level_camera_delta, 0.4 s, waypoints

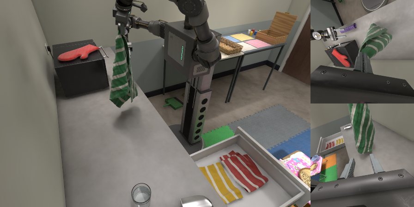R -205 550 1186, 15 45 -88, -99 -1 -17, 45. L -154 283 904, -18 91 37, -13 35 -93, 2. Camera 1739, 0 63 78, 100 0 0

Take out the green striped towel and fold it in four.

R504525486492509499500 L488500510505477490498
